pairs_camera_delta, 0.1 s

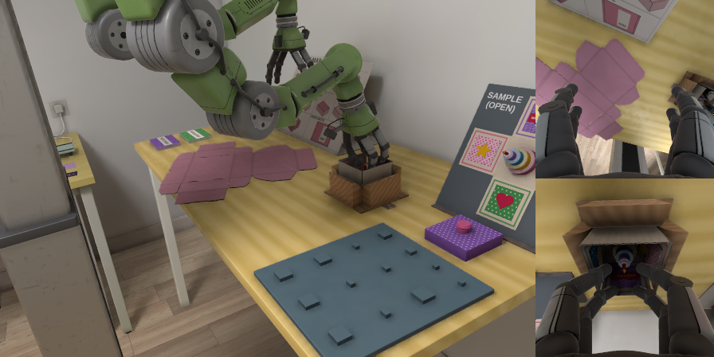R 250 -45 1024, 37 79 49, -46 -31 83, 33, tips 19 -25 147, 18 24 147, -18 19 147, -18 -19 147. L 69 -279 1210, 10 91 40, 72 21 -66, 126, tips 18 74 147, 18 -74 147, -18 -74 147, -18 74 147. Base. Camera 476, -10 -91 -39

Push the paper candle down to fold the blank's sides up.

R: position x=-1 y=-15 z=-5 rotation rx=+0.1 ry=+0.1 rz=+0.0 grip=-32 thumb thumb_x=+0 thumb_y=+16 thumb_z=-5 index index_x=+0 index_y=-22 index_z=-7 middle middle_x=+0 middle_y=-18 middle_z=-7 ring ring_x=+0 ring_y=+19 ring_z=-7 | L: position x=+0 y=+0 z=+0 | base forward=+0 left=+0 turn_left=+0.0
